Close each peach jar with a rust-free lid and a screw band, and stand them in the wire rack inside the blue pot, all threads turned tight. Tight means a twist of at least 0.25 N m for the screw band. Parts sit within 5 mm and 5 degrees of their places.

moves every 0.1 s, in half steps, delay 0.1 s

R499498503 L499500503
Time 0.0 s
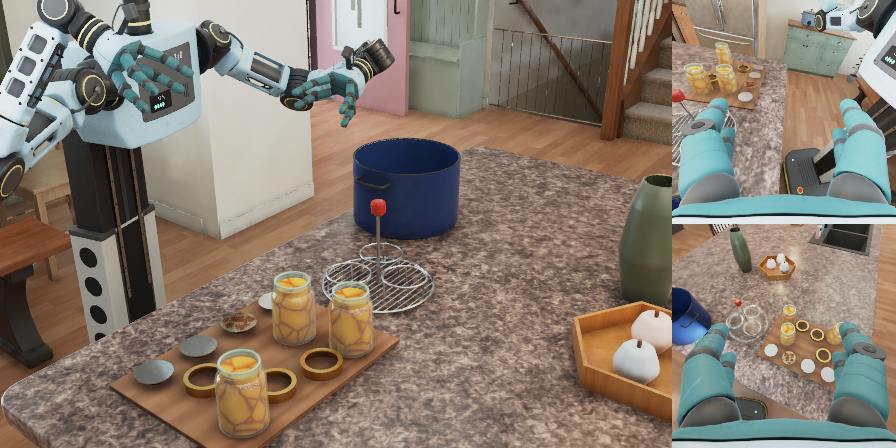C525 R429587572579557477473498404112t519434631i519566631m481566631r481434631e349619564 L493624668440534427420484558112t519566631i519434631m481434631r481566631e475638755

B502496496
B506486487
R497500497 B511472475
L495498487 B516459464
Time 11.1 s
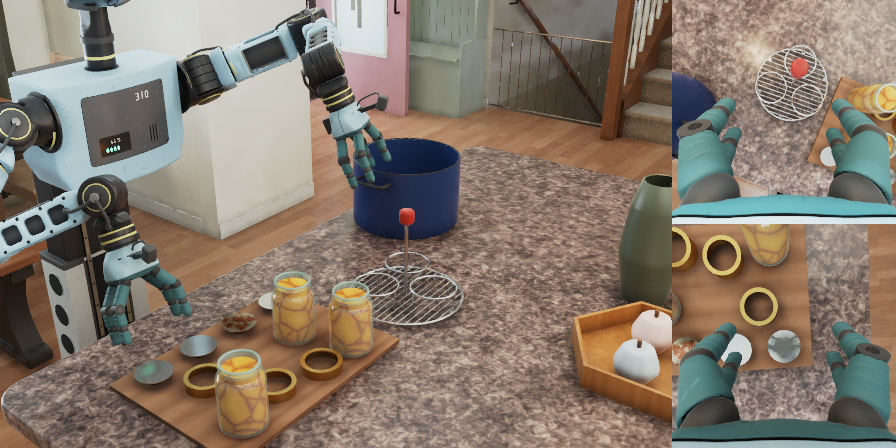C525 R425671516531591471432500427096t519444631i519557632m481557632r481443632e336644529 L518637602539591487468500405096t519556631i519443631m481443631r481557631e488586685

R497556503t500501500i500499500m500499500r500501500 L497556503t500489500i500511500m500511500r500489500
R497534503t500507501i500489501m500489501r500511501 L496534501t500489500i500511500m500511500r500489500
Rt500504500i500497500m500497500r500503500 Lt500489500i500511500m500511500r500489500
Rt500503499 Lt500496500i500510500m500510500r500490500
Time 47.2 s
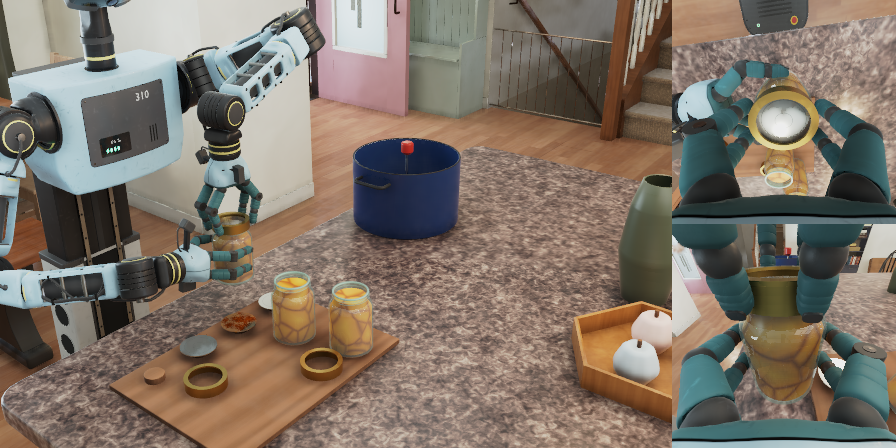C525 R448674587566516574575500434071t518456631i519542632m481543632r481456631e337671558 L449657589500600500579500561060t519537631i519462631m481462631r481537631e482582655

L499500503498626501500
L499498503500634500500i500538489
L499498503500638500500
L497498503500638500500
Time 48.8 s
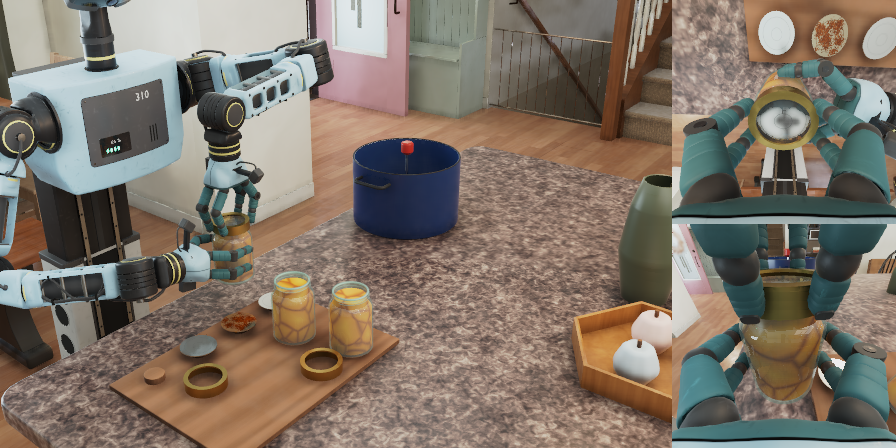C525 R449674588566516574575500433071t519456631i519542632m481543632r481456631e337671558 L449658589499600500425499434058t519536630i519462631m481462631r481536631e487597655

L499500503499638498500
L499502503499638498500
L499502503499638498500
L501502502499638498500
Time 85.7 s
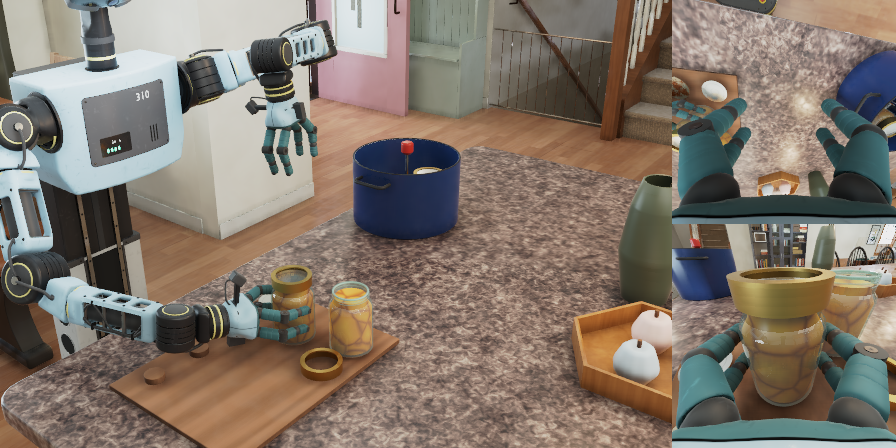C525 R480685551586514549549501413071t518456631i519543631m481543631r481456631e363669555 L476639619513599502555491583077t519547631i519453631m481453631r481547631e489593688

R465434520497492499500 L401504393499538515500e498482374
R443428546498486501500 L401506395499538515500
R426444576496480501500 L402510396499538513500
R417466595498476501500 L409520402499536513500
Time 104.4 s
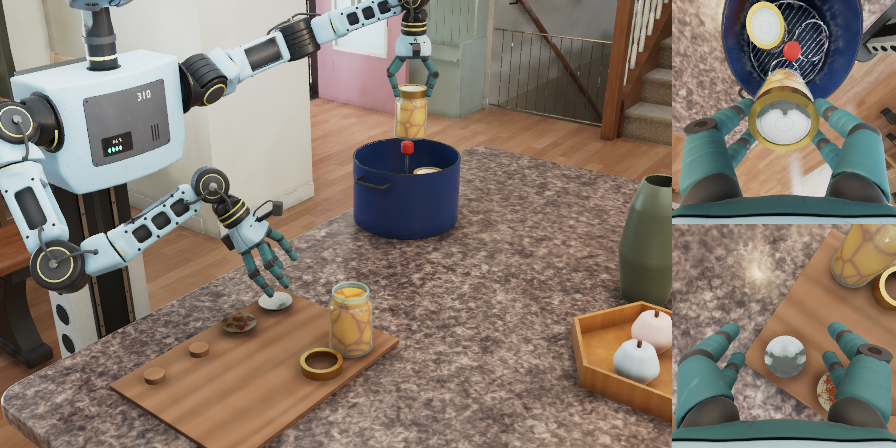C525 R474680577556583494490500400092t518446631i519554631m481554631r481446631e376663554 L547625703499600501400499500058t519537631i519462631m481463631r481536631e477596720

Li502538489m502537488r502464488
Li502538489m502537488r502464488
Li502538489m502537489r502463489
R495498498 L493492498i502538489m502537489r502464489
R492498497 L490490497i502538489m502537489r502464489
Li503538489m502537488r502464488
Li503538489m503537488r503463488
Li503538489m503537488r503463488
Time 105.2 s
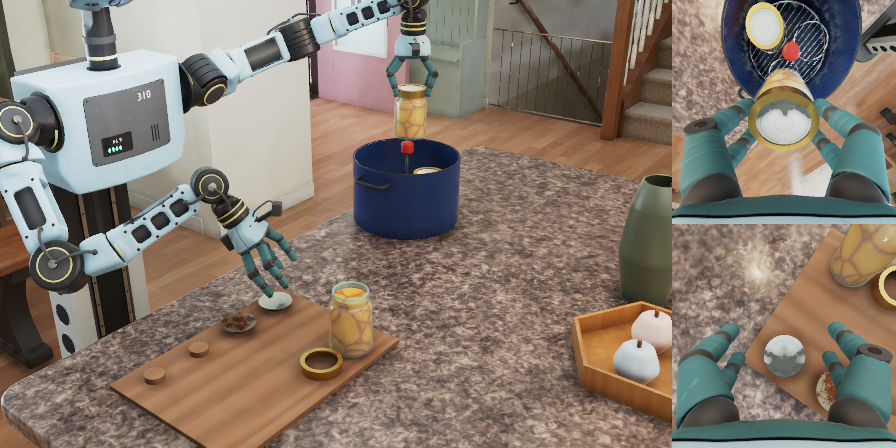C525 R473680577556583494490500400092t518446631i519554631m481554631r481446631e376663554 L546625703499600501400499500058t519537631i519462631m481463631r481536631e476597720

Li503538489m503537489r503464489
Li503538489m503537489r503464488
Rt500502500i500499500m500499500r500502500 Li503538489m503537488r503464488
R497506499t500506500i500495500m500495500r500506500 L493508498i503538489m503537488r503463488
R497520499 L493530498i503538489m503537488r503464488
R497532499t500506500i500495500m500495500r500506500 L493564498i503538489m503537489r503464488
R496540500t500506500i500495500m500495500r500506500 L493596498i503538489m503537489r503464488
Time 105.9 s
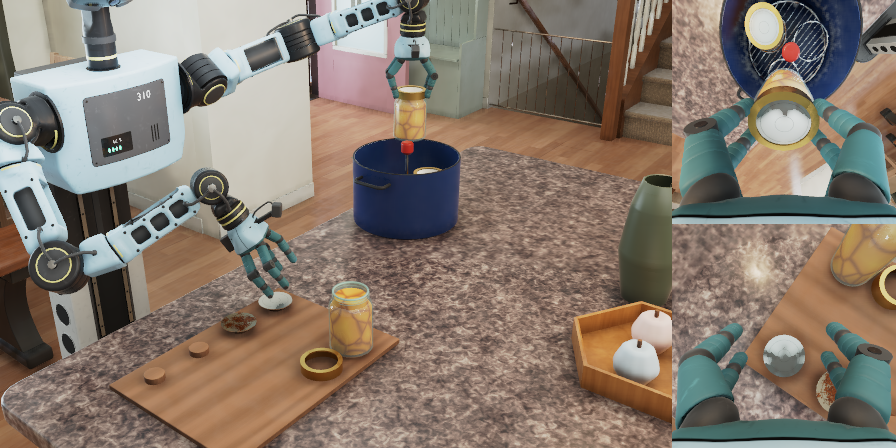C525 R473681577556583494490500400084t518450631i519551631m481551631r481449631e375664554 L546627703499600501400499500058t519537631i519462631m481463631r481536631e476598721

R496542500501500502500i500495500m500495500r500505500 L493618498497500499500i503538489m503537488r503464488
R496540500t500504500i500495500m500495500r500506500 L493628498i503537489m503537488r503464488
R497530499t500510500i500484500m500484500r500516500 L491620499i503537489m503537488r503464488
R496518500t501500500i500498500m500498500r500501500 L493604498i503537489m503537488r503464488
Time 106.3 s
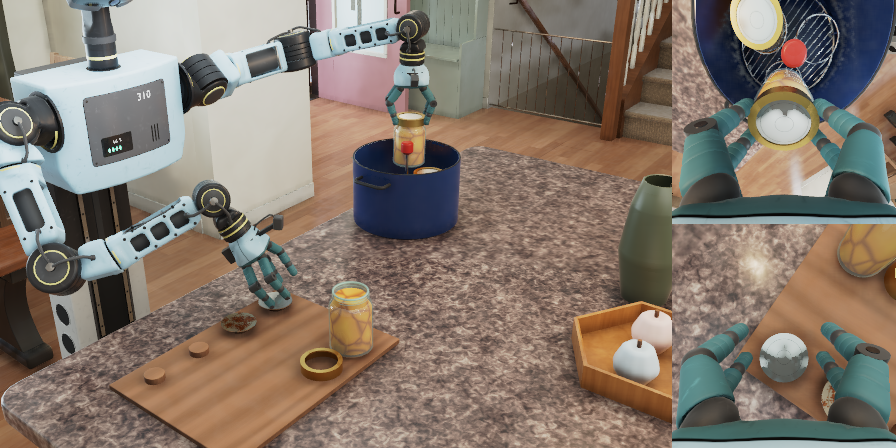C525 R473689576555583494490500400072t518456631i519545631m481545631r481456631e373665555 L546648703499600500400499500058t519537631i519462631m481463631r481536631e473607726

Rt500498500i500501500m500501500 L493588498i503538489m503537488r503464488
L493576498i503538489m503537488r503464488
Rr500496500 L493562498i503538489m503537488r503464488
L494548500i503537489m503537488r503464488
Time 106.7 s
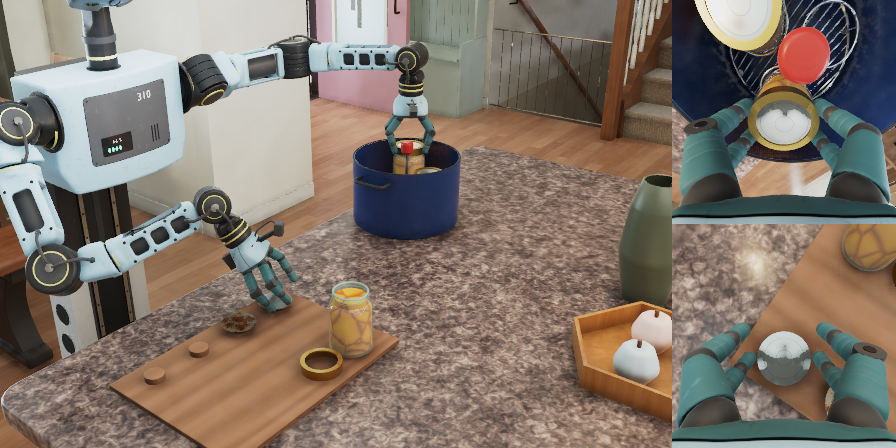C525 R473691577555583494490500400070t518456631i519543631m481543631r481457631e373666555 L546664703499600500400499500058t519537631i519462631m481463631r481536631e472610727

L496528500i503537489m503537488r503464488
L496510500i503538489m503537488r503464488
Lt499477495i503538489m503537489r503464488
Li503538489m503537489r503464488
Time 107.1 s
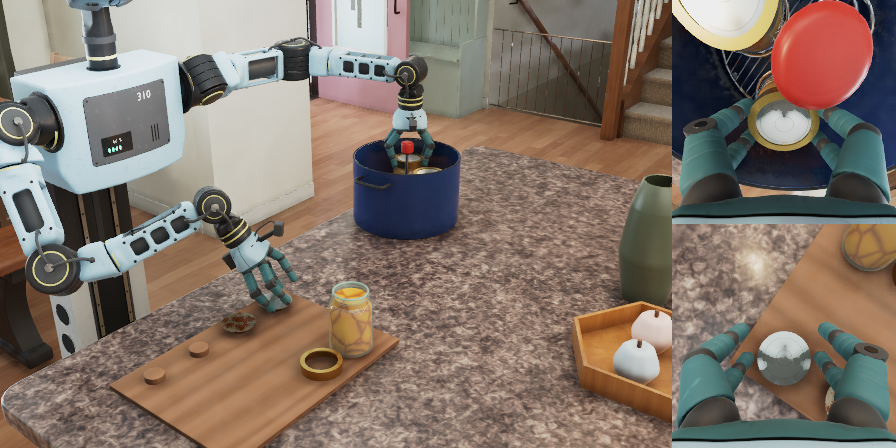C525 R473691576555583494490500400071t518456631i519544631m481543631r481456631e373666555 L546669703500600500400500500058t519537631i519462631m481463631r481536631e472611727

Li503538489m503537489r503464488
Li503537489m503537489r503464488
Li503537489m503537489r503464488
L496494500500500500500i503538489m503537488r503464488
Li503538489m503537488r503464488
Li503538489m503537489r503464488
Li503537489m503537489r503464488
Li503537489m503537489r503464488
Li503538489m503537488r503464488
Li503538489m503537488r503464488
Li503538489m503537489r503464488
Li503538489m503537489r503464488
Rt500509500i500492500m500492500r500509500 L496496500t499485498i502525495m502525495r502475495
Rt500512500i500488500m500488500r500512500 Lt500496500i501506500m501506500r501494500
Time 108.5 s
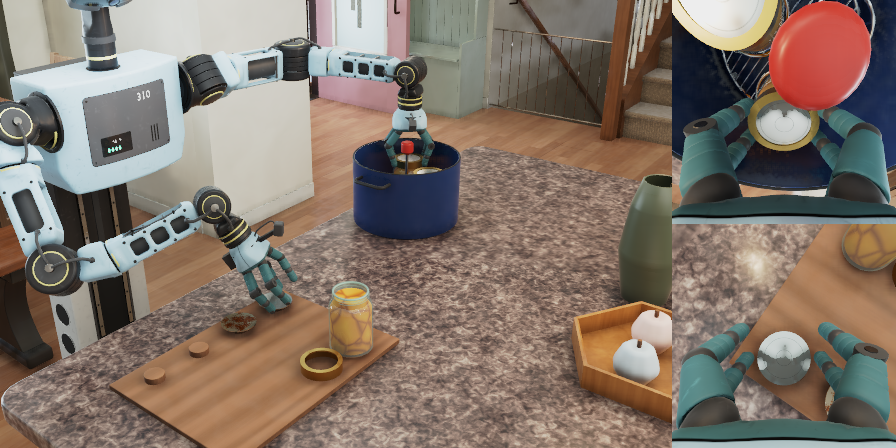C525 R473691577555583495490500400071t518456631i519544631m481543631r481456631e373666555 L546669703500600500400500500058t519537631i519462631m481463631r481536631e472611727

Rt500512500i500488500m500488500r500512500 Lt500502500i500498500m500498500r500502500
Rt500503500i500493500m500493500r500507500 Lt500503500i500496500m500497500r500503500
Rt500507499i500490498m500489498r500511498 Lt500506500i500494500m500494500r500506500
Rt500508499i500489498m500488498r500513498 Lt500507500i500493500m500493500r500507500
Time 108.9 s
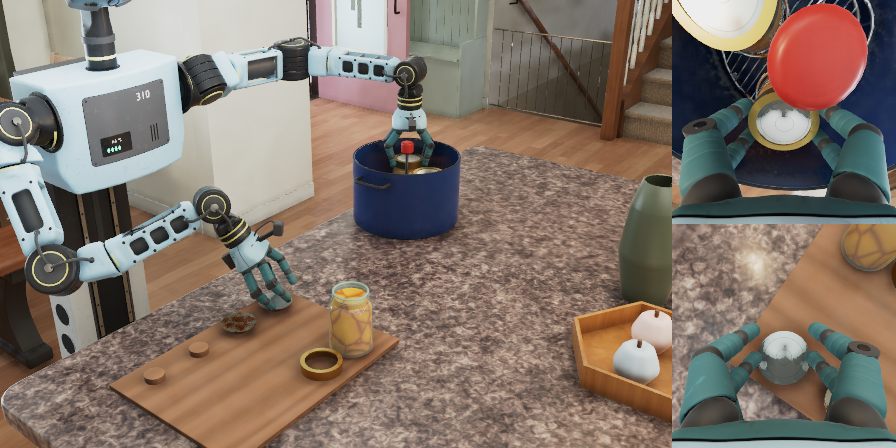C525 R473690576555583495490500400049t518468631i519533631m481534631r481466631e373666555 L545669703500600500400500500063t519539631i519460631m481461631r481539631e472611727

Rt500510499i500488498m500487498r500513498 Li500496500m500495500
Rt500507499i500490499m500487498r500513498 Lt500502500i500499500m500498500r500503500
R497494499t500497501i500505501m500498500r500503500 L496492500
R499472496t500495501i500507501m500497500 L496472500
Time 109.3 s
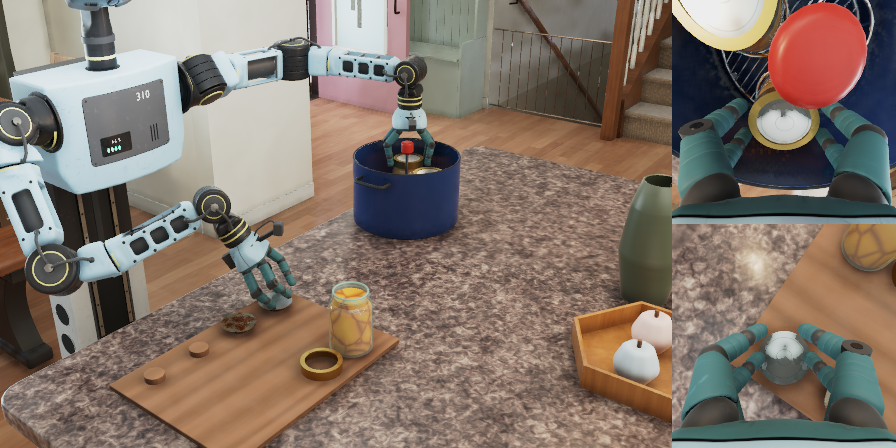C525 R473690577555583495490500400027t518477630i519520629m481531631r481469631e373666555 L545669703500600500400500500075t519546631i519455631m481455631r481545631e472611727

R502448489499502498500m500496500 L496442500t500499500r500499500
R510422464499506498500i500504501m500495500r500504500 L497404499
R519410439500508500500 L494380496499494498500
R527404414500512500500m500495500r500505500 L486374486499474498500
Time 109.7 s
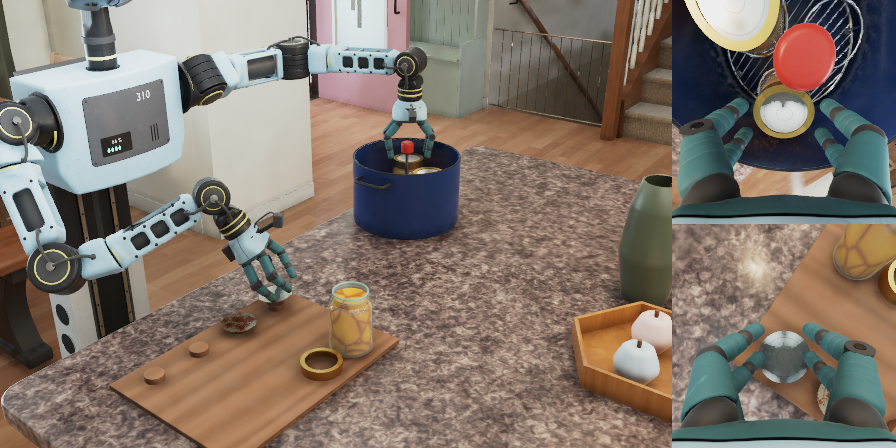C525 R474684575556583494489500401039t518472631i519527630m481531631r481469631e375664554 L545662703500600500400500500074t519545631i519455631m481455631r481545631e472610727

R531404404500512500500m500494499r500506500e545448467 L475388473497450497500
R532404400500514500500 L462420457494420496500
R540410403499514498500m500493499r500507499 L453452445492398495500
R558424411499516498500 L446474439489384494500
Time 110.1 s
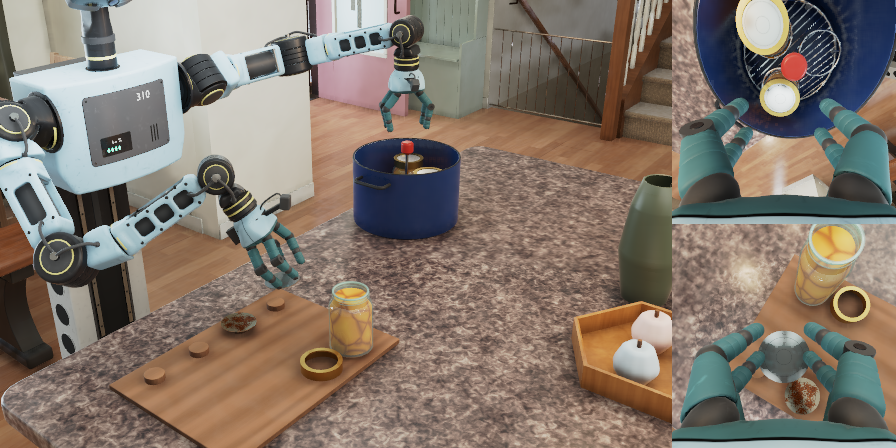C525 R480667558555583490482500402040t518472631i519529631m481530632r481469632e384654549 L542642698503600498404502471073t519545631i519455631m481455631r481544631e472609728

R574444424499516498500m500493499r500508499 L445484436487380494500
R577466444499516498500m500492499r500509499 L445486436485378495500
R564484467499512498500r500509498 L444488434481378496500
R538494483m500491498 L442488434480378499500
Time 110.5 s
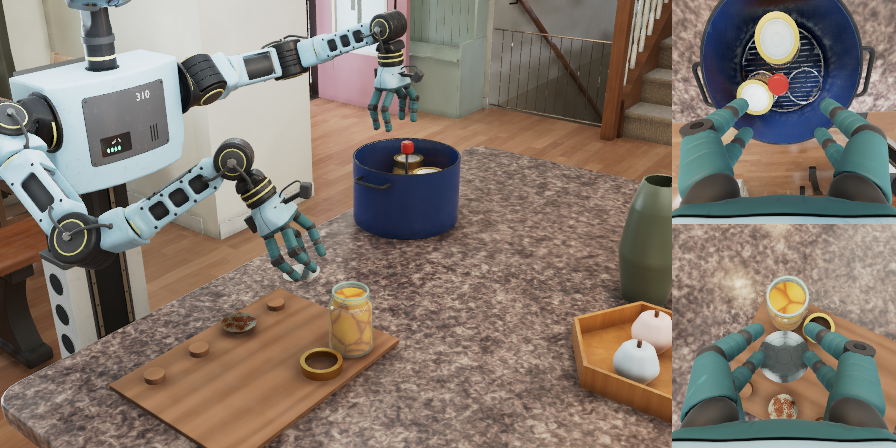C525 R492658546553583486473500404040t518472631i519529631m481530632r481469632e394644550 L534639687510599495444502417073t519545631i519455631m481455631r481544631e469612730

R517498493r500510498 L442486433477378500500
Rm500490498r500510498 L442486433475378501500
Rr500511498 L444486432473380502500
Rm500489497 L444488434473380502500
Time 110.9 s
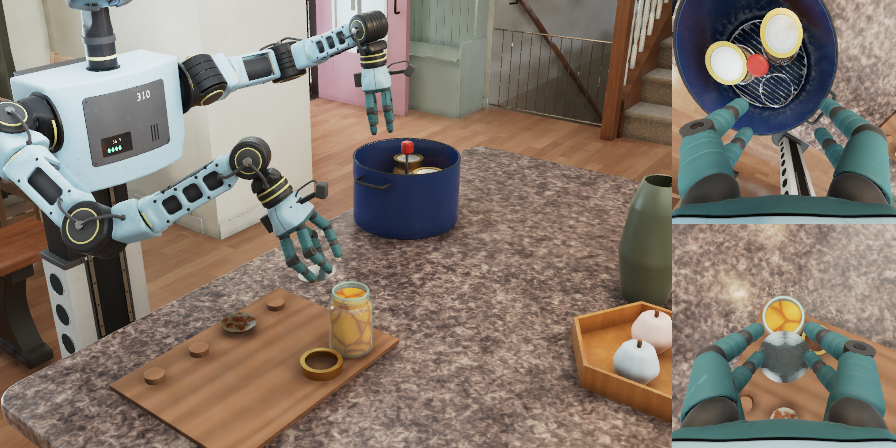C525 R496658545554583484472500404040t518472631i519529631m481531632r481470632e396643550 L526637676516598491509490401073t519545631i519455631m481455631r481544631e467613731

Rr500512497 L444488434471382503500
Rm500488497 L444486434469382503500
L444486434465382505500
Rm500487497r500513497 L444486434464382507500
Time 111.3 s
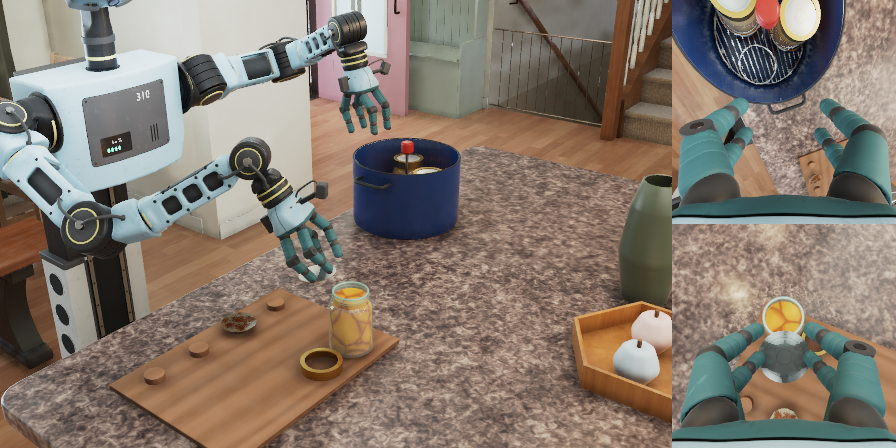C525 R496658545554583484471500404040t518472631i519529631m481531631r481470632e396643551 L518636667521597489562478425073t519545631i519455631m481455631r481544631e467613731

L444486434462382508500
Rm500486497 L446488433461384509500
Rr500514497 L446488433459384510500
Rm500485497 L445486436457386510500
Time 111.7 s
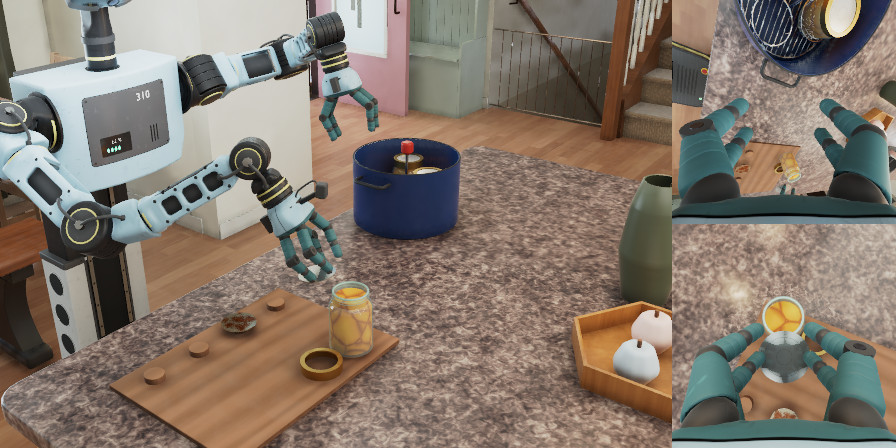C525 R496658545554583484471500404040t518472631i519529631m481531631r481470631e396643551 L509633654528595485595471494073t519545631i519455631m481455631r481544631e470609729

Rr500515496 L445486436456386513500
Rm500484497 L445486436454388514500
Rr500516496 L448488439456396513500e523466470
Rm500483496 L456490448459412511500e518466474
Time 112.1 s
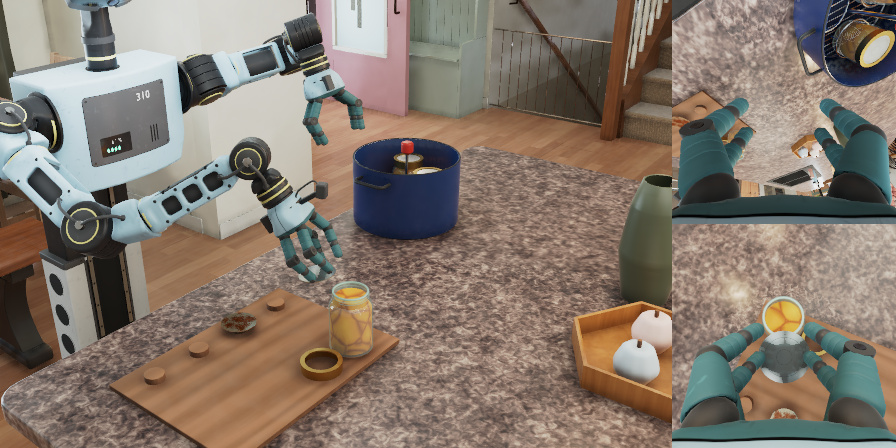C525 R496658545554583484471500404040t518472631i519529631m481531631r481470631e396643551 L501631644534592481579483558073t519545631i519455631m481455631r481544631e474605725

Rm500482496r500516496 L466492462469434510500
Rr500517496 L479494478481460505500
Rm500481496
L495498498496494501500
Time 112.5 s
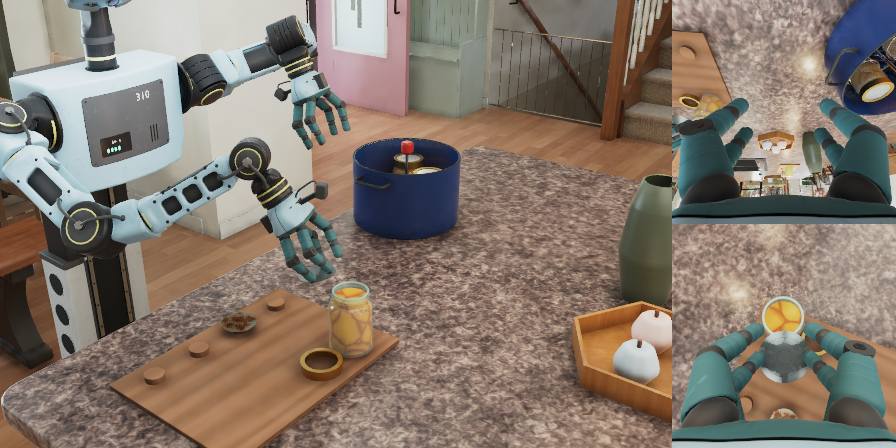C525 R496658544554583484471500404040t518472631i519529631m481531631r481470631e396643551 L496630637537591479554497584073t519545631i519455631m481455631r481544631e476601722

Rm500480495r500518495
hold
Rm500479495r500519495
hold
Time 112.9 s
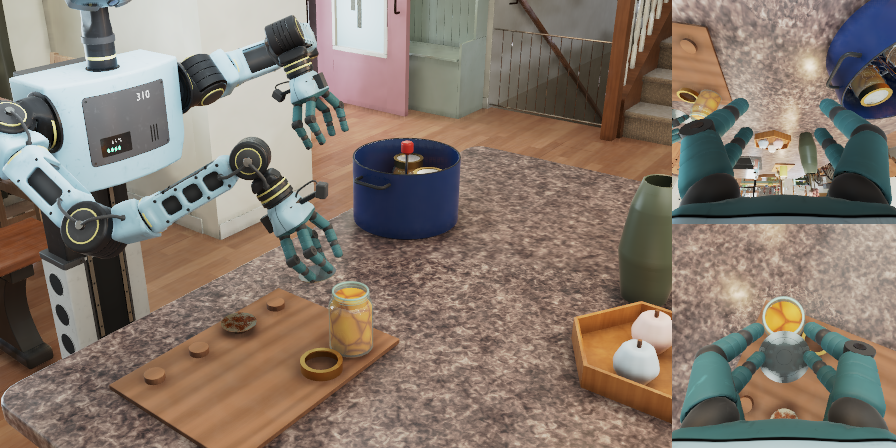C525 R496658545554583484472500404040t518472631i519529631m481531632r481470631e396643551 L496630637537591479553499585073t519545631i519455631m481455631r481544631e476601722

Rm500478494
Rr500520495 L498498501
hold
Rm500477494r500521494
L497500499
Rm500476493
Rr500522494
Rm500475493
R507498497r500523493
R523498493500500504500m500474492
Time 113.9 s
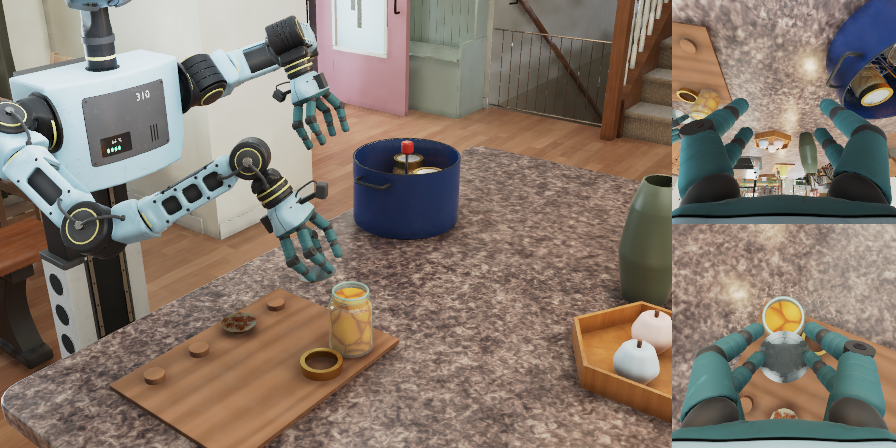C525 R496658545554583484471500404040t518472631i519529631m481531631r481470631e396643551 L496630637537591479553499585073t519545631i519455631m481455631r481544631e476601722

R541498489500500506500
R553500486499500509500r500524493
R554502485499500509500m500473492
R553506486499500509500m500473491r500525493
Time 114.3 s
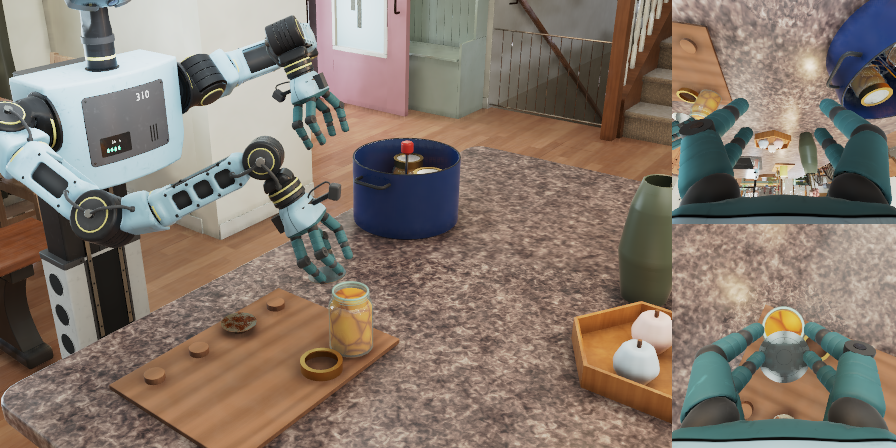C525 R503658543550585484472499404040t518472631i519529631m481531631r481470631e403635555 L496630637537591479553499585073t519545631i519455631m481455631r481544631e476601722

R542510488498500507500m500472491
R531514492500500504500r500525492
R516518496r500526492
R506518498m500471490
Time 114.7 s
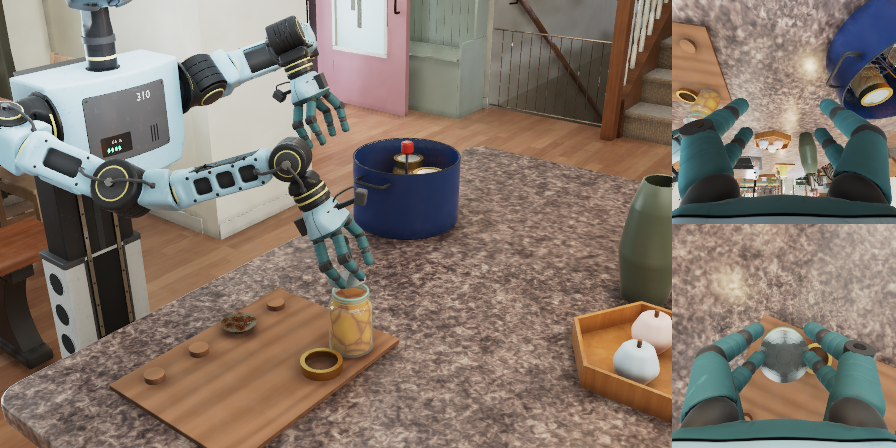C525 R510660541546587484472498404040t518472631i519529631m481530631r481469631e410625561 L496630637537591479553499585073t519545631i519455631m481455631r481544631e476601722

R499518498r500527492
R496516500r500527491
Rm500470490r500528491
hold
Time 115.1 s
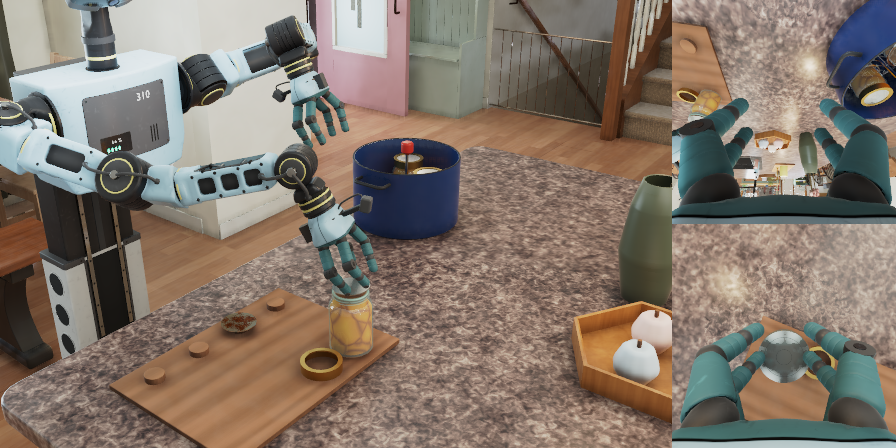C525 R511663540546587484472498404040t518472631i519529631m481530631r481469631e410625561 L496630637537591479553499585073t519545631i519455631m481455631r481544631e476601722

R496500500m500470489
Rm500469489r500529490
hold
Rr500530490
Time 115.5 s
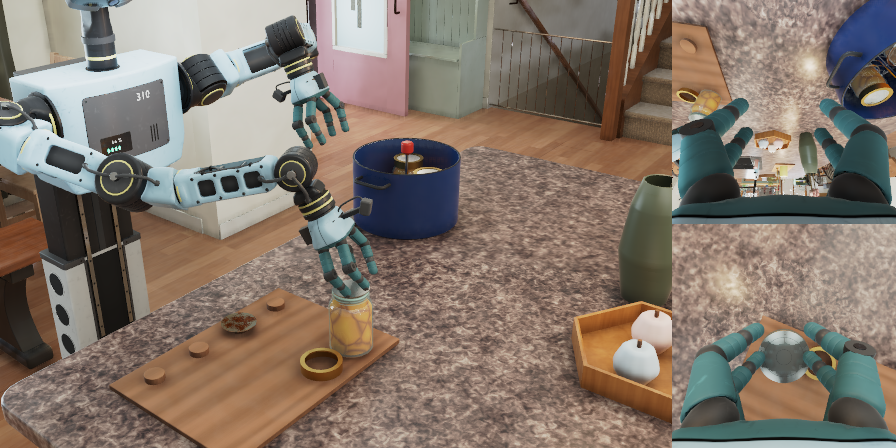C525 R511664540547587484472498404040t518472631i519529631m481530631r481469631e410625561 L496630637537591479553499585073t519545631i519455631m481455631r481544631e476601722

Rm500468488
Rr500531489
R494498502
Rm500467488
Rm500467487r500532489
Rm500466487r500532488
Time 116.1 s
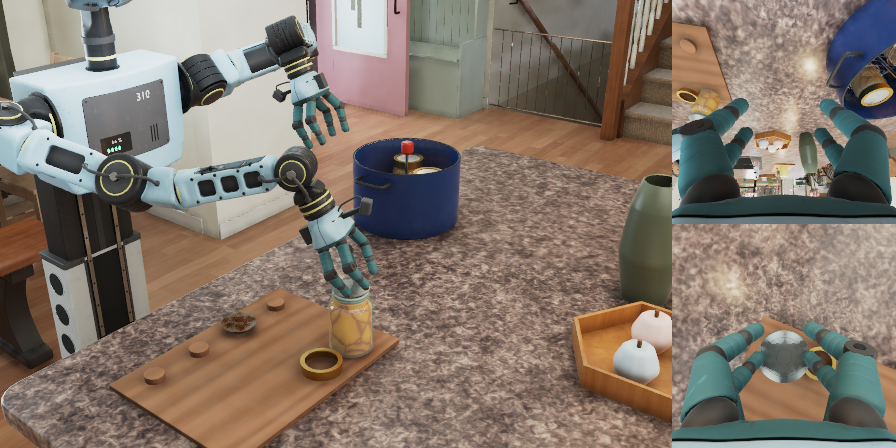C525 R511664541547587484472498404040t518472631i519529631m481530631r481469631e410626561 L496630637537591479553499585073t519545631i519455631m481455631r481544631e476601722

hold
Rr500533488
Rm500465486
Rt500491500i500509500m500473490r500525491
Rt500479500i500521500m500486496r500513497
Rt500475500i500525500m500494500r500504500
Rt500482500m500499501r500500501
Rm500504501r500496501
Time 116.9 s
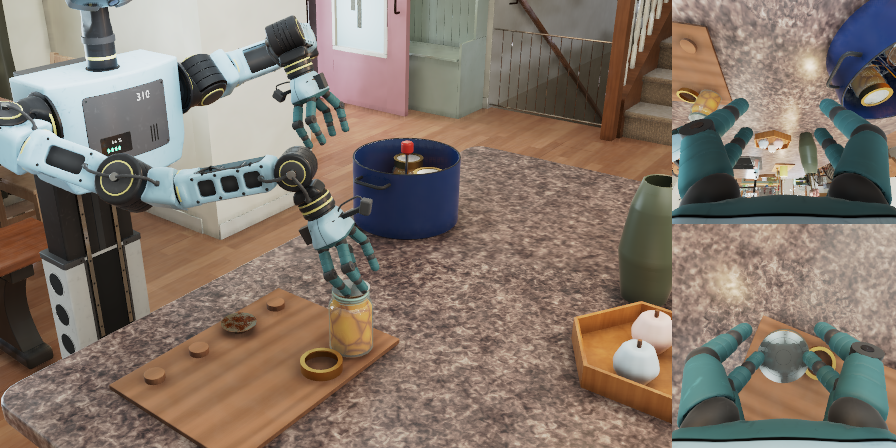C525 R511664541547587484472498404073t518455631i519544632m481530631r481469631e410626561 L496630637537591479553499585073t519545631i519455631m481455631r481544631e476601722

Rm500509501r500491501
Rm500516501r500485501
Rm500520499r500482499
Rm500517499r500485499
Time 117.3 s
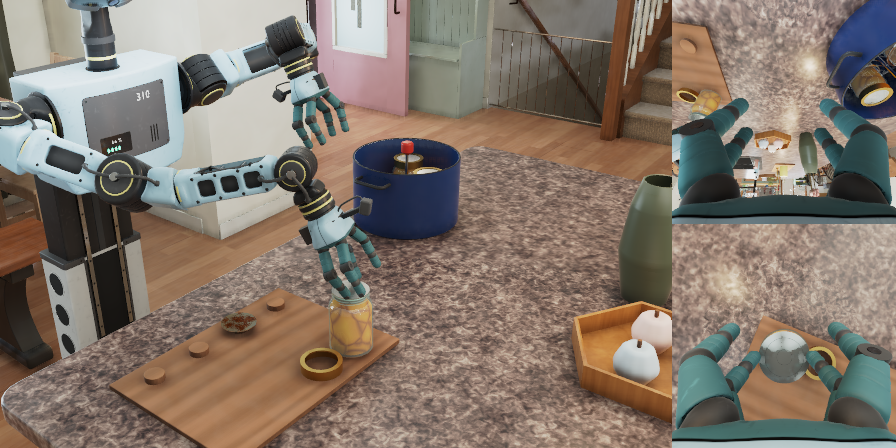C525 R511664541547587484472498404091t518446631i519554631m481537633r481462633e410626561 L496630637537591479553499585073t519545631i519455631m481455631r481544631e476601722

Rr500490498
R493492498m500506499
R490476497500494500500
R486464491502484499500
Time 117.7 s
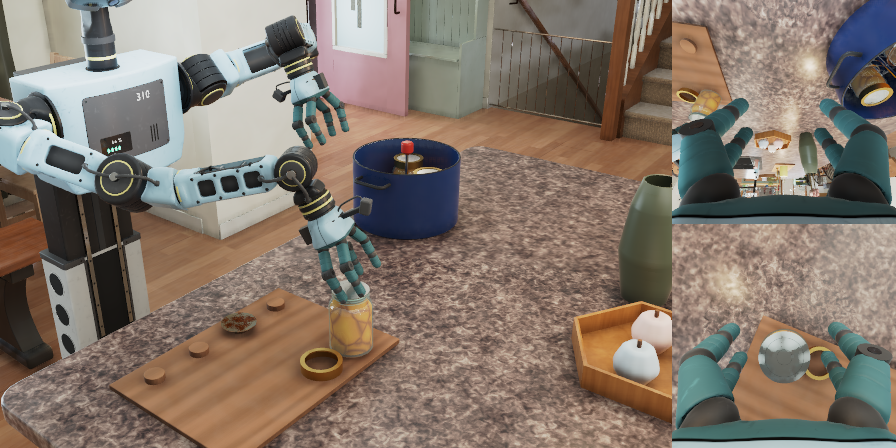C525 R511663541547587484472498404092t518446631i519554631m481553632r481447631e409626561 L496630637537591479553499585073t519545631i519455631m481455631r481544631e476601722

R475466480505466496500
R466476468508450493500
R459486460510440487500
R456490457511436483500
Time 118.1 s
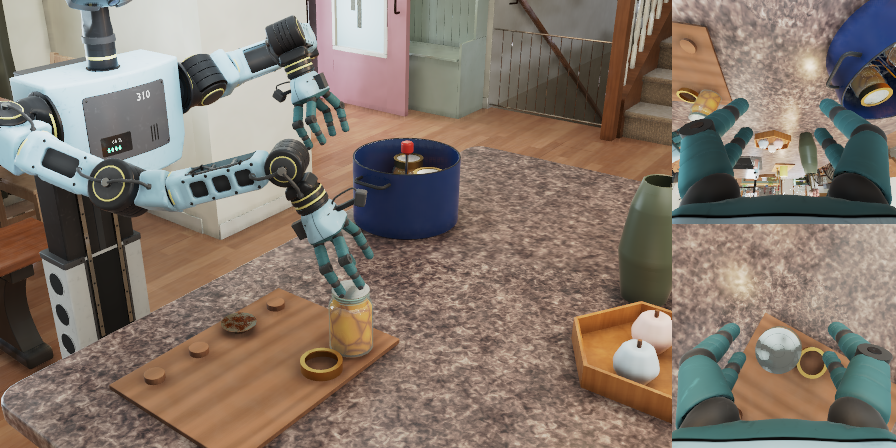C525 R508659538550587493487500401092t518446631i519554631m481554631r481446631e407627556 L496630637537591479553499585073t519545631i519455631m481455631r481544631e476601722

R456492457509434479500
R456492459508436476500
R458490458506438472500
R460492462506442470500
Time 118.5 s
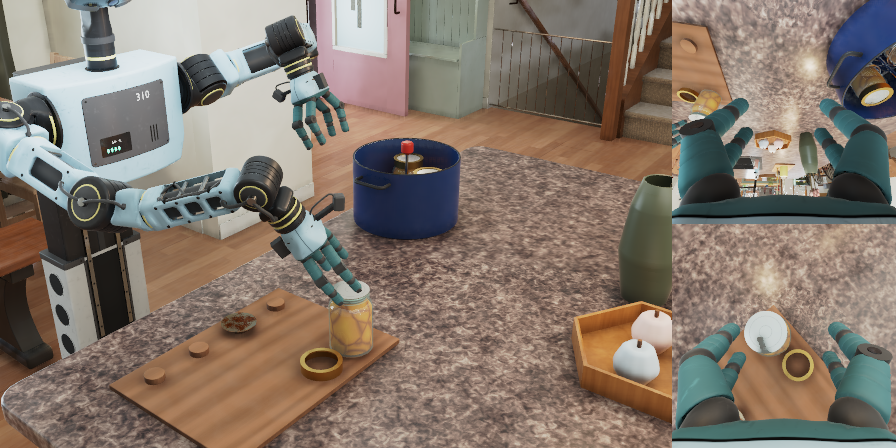C525 R501657531557580520528504404092t518446631i519554631m481554631r481446631e400631547 L496630637537591479553499585073t519545631i519455631m481455631r481544631e475601723

R464494467503452473500
R474496476502466478500
R482496488501480487500
hold
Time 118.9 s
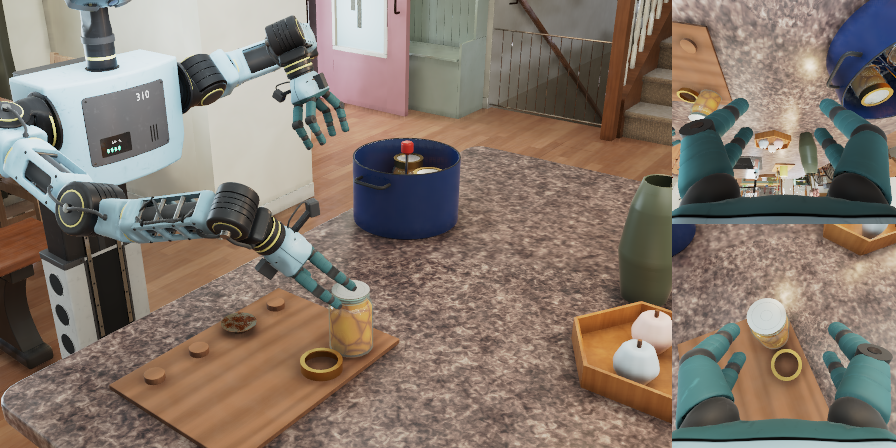C525 R496656526560571537552501414092t518446631i519554631m481554631r481446631e397630544 L496630637537591479553499585073t519545631i519455631m481455631r481544631e475601723

hold
hold
hold
hold
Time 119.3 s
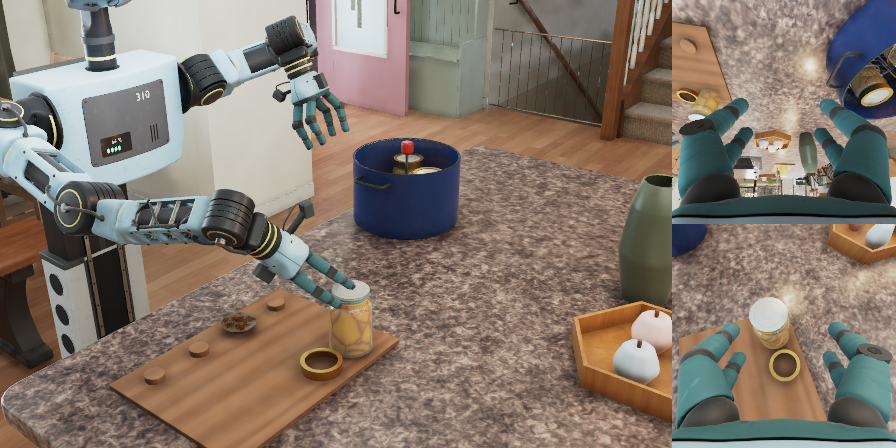C525 R496656526560570539554500416092t518446631i519554631m481554631r481446631e397630544 L496630637537591479553499585073t519545631i519455631m481455631r481544631e475601723

R496504500 L496504500
R496516500e500510496 L496516500e501516497
R496534500e500528496 L498534501e501534497
R496552500e499546498 L498550501e501550497
R496566500e501554502 L498564501e500558500
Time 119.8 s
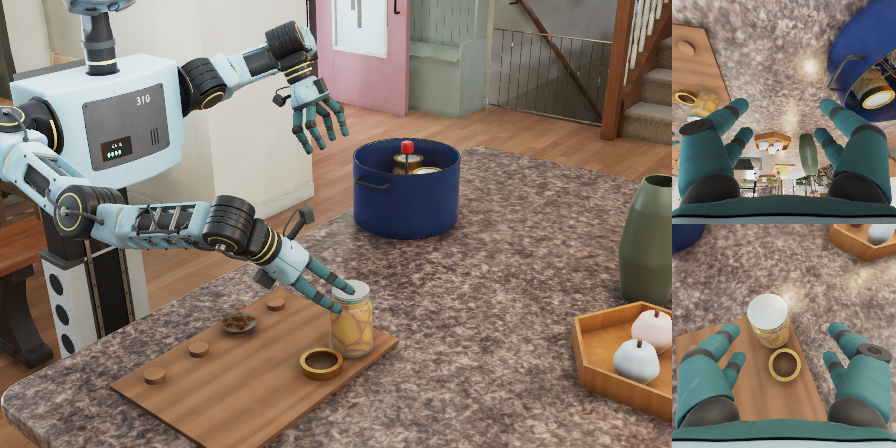C525 R496661526560570539554500416092t518446631i519554631m481554631r481446631e397634543 L496635637537591479553499585073t519545631i519455631m481455631r481544631e475606723

R496562501e501552502 L497560499e500554500
R496556501e503550501 L496556500e502552499
R496550501e503550501 L496550501e501552497
R496552501e503552501 L496552501e501554497
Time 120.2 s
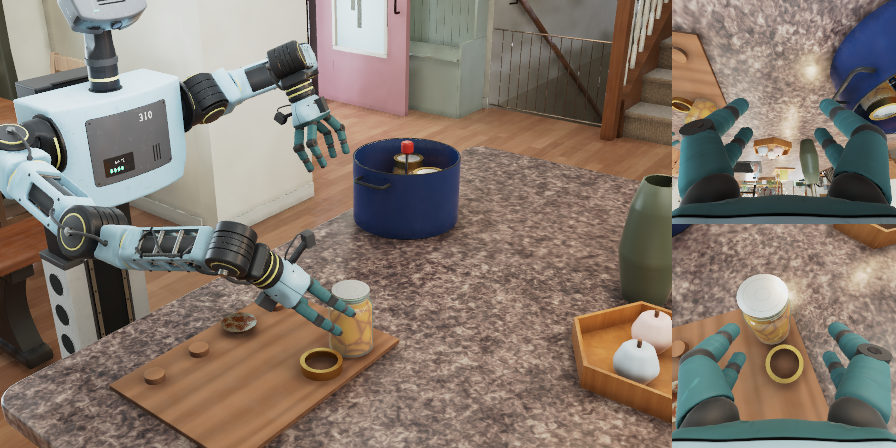C525 R496671526560570539554500416092t518446631i519554631m481554631r481446631e397643543 L496645637537591479553499585073t519545631i519455631m481455631r481544631e475615723

R496554501e503554501 L498556501e501556497
R496556501e503554501 L497556499e501556497
R496548500e502550499 L497548499e503552497
R496534500e502540499 L496534500e502542495
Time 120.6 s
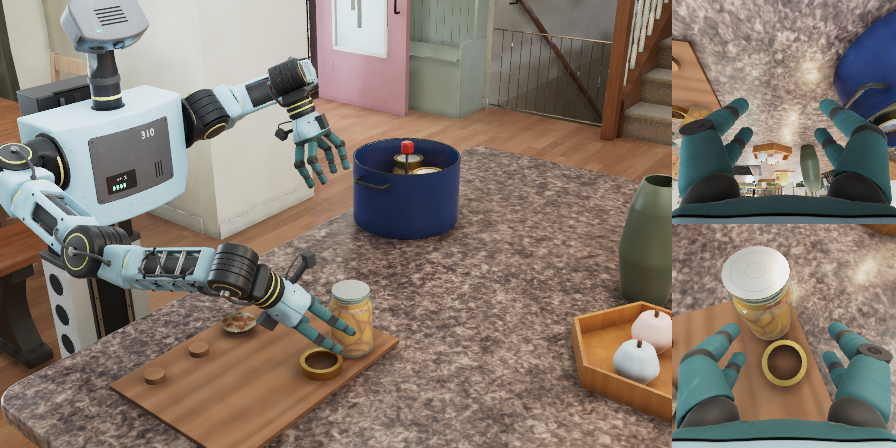C525 R496680526560570539554500416092t518446631i519554631m481554631r481446631e397652543 L496654637537591479553499585073t519545631i519455631m481455631r481544631e475624723

hold
hold
hold
hold
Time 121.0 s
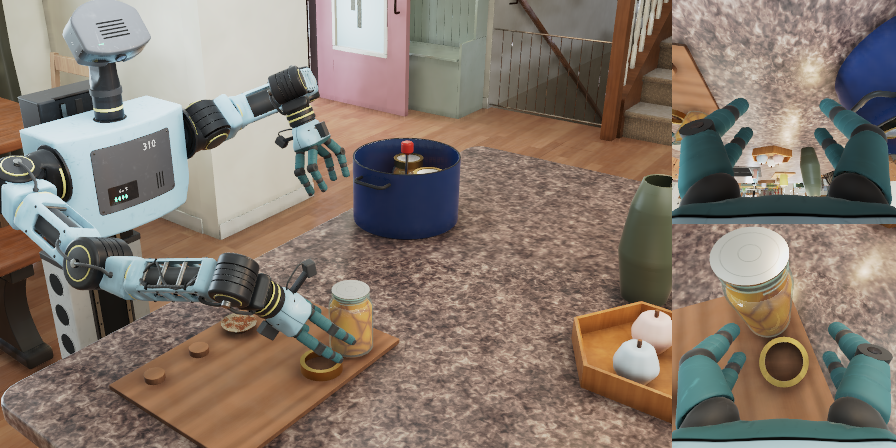C525 R496682526560570539554500416092t518446631i519554631m481554631r481446631e397655543 L496656637537591479553499585073t519545631i519455631m481455631r481544631e475628723

R496514501
R496526501
R496538501
R496542501
R496542501
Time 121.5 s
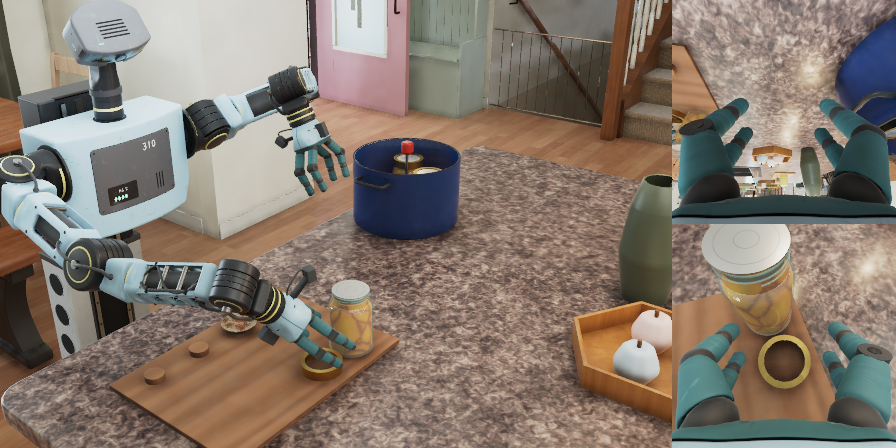C525 R496687526560570539554500416092t518446631i519554631m481554631r481446631e397657544 L496656637537591479553499585073t519545631i519455631m481455631r481544631e475628723

R496538501
R496526501
hold
R496504501
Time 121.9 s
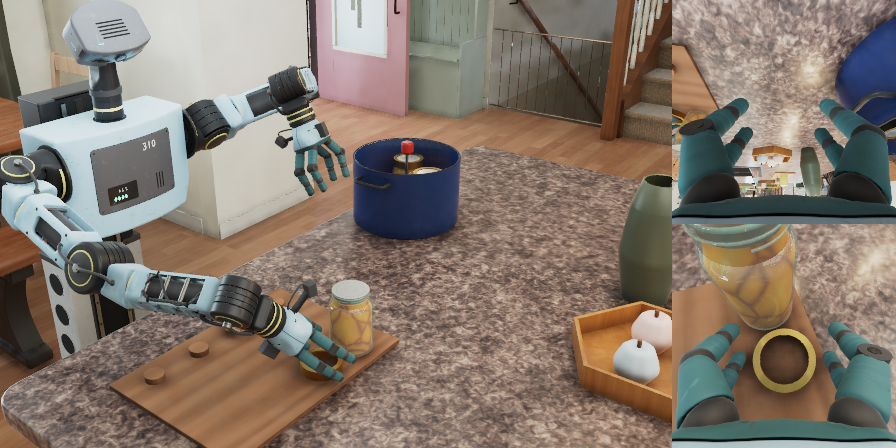C525 R496692526560570539554500416092t518446631i519554631m481554631r481446631e397658545 L496656637537591479553499585073t519545631i519455631m481455631r481544631e475628723

R496500501500498500500
hold
hold
hold
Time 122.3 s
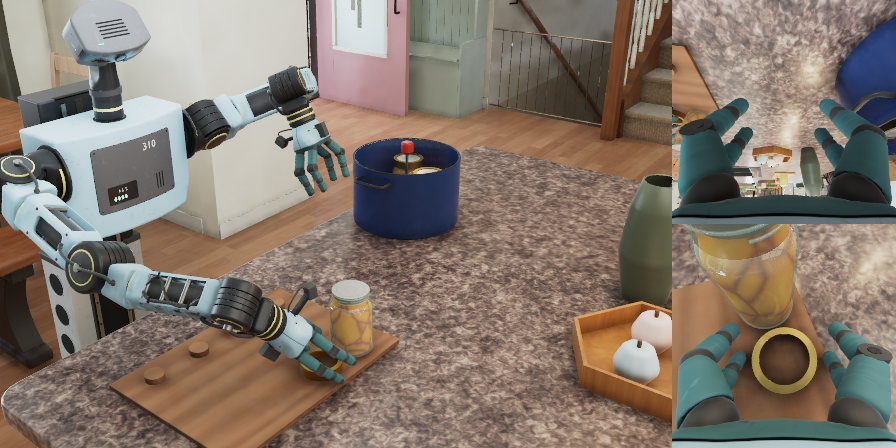C525 R496693526560570539554500416092t518446631i519554631m481554631r481446631e397658545 L496656637537591479553499585073t519545631i519455631m481455631r481544631e475628723

hold
Rt500511500i500489500m500488500r500512500
hold
Rt500511500i500489500m500488500r500511500
Rt500503500m500495500r500506500
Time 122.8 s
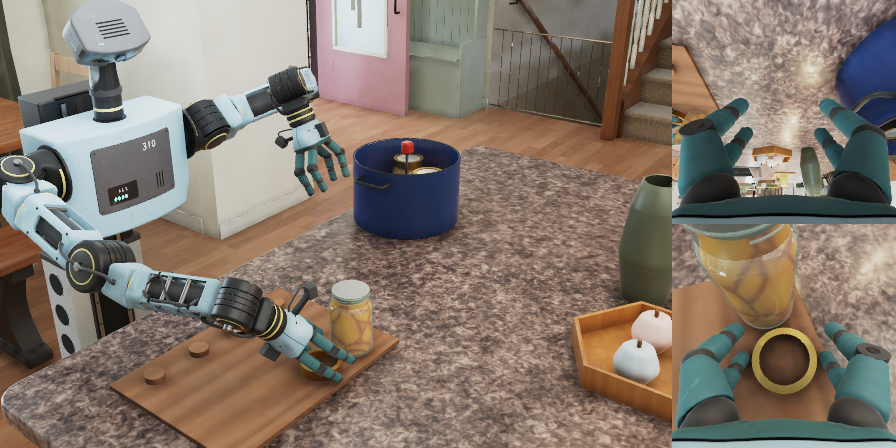C525 R496693526560570539555500416075t518455631i519546631m481545631r481455631e398658545 L496656637537591479553499585073t519545631i519455631m481455631r481544631e475628723

Rt500510499i500483499m500483499r500518499
Rt500518498i500472496m500471496r500530496
Rt500518498i500472495m500469495r500531495
Rt500494500i500509500m500498500r500501500
